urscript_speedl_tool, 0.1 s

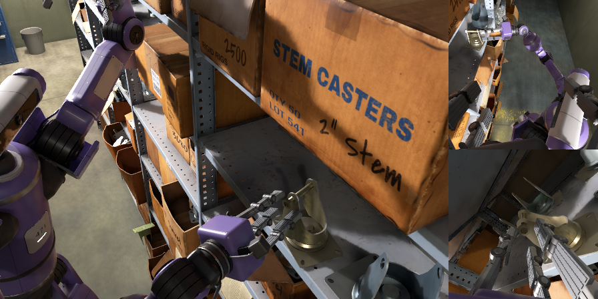R 98 539 530, 67 7 74, 30 89 -35, 28. L -292 264 824, 31 61 -73, -73 -34 -59, 128. Camera 643, 0 60 80, 100 0 0

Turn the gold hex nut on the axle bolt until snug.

speedl(in_tool([0.000, 0.000, 0.000, 0.00, 0.00, 0.00]), a=5) # right
rq_move(228) # right
speedl(in_tool([0.000, 0.000, 0.000, 0.00, 0.00, 0.00]), a=5) # left
rq_move(0) # left
